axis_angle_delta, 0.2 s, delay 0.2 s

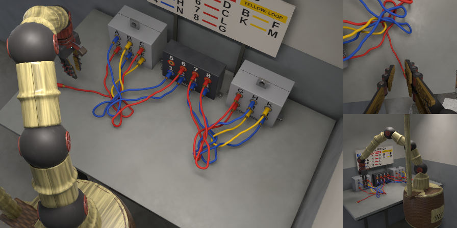R 514 371 168, -1 -2 -100, -100 6 1, 26. Base. Camera -112 -385 1450, 44 23 -87, 50 -86 2

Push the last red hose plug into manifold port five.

position: -1.8 8.1 -4.7; rotation: 0.04 0.01 1.00 20.1
base: 0.0 0.0 0.0
